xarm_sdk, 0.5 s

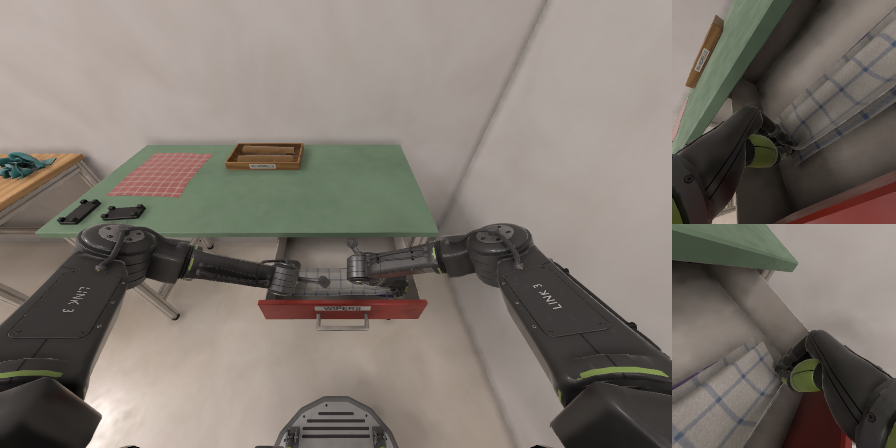R 479 -177 759, 4 -13 -99, 33 -93 13, 0, tips 14 46 123, 20 52 126, 2 49 126, -12 47 122, -28 49 110. L 483 145 755, -4 18 -98, -100 0 4, 0, tips 14 -46 123, 21 -54 127, 4 -49 125, -12 -47 122, -28 -49 109. Base. Head 0 45. Camera 105 0 1419, 70 0 -71, 0 -100 0
right.set_servo_cartesian([479.5, -177.3, 758.8, 172.3, 0.3, 19.7])
right.set_gripper_position(0)
right.move_thumb(13.5, 46.1, 123.1)
right.move_index(20.5, 51.6, 125.9)
right.move_middle(2.3, 49.3, 126.1)
right.move_ring(-12.4, 47.2, 121.9)
right.move_little(-28.0, 49.3, 109.5)
left.set_servo_cartesian([482.6, 144.6, 755.3, 177.6, 10.2, -90.3])
left.set_gripper_position(0)
left.move_thumb(13.8, -46.0, 123.5)
left.move_index(20.7, -54.1, 126.7)
left.move_middle(3.7, -48.7, 124.8)
left.move_ring(-12.0, -46.6, 122.0)
left.move_little(-27.6, -48.9, 109.2)
base.move(0.0, 0.0, 0.0)
head.move(-0.1, 45.0)

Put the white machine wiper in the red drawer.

right.set_servo_cartesian([473.3, -177.8, 753.4, 172.7, 1.3, 19.7])
right.move_thumb(18.7, 71.8, 110.0)
right.move_index(19.4, 32.9, 117.3)
right.move_middle(5.0, 39.4, 121.1)
right.move_ring(-12.4, 47.4, 121.9)
right.move_little(-28.0, 49.2, 109.5)
left.set_servo_cartesian([476.9, 144.0, 751.7, 175.7, 10.1, -90.5])
left.set_gripper_position(4)
left.move_thumb(18.8, -73.1, 109.4)
left.move_index(19.4, -33.4, 117.9)
left.move_middle(4.6, -42.1, 121.2)
left.move_ring(-12.0, -46.5, 122.1)
left.move_little(-27.6, -49.2, 109.1)
base.move(0.2, 0.0, 0.0)
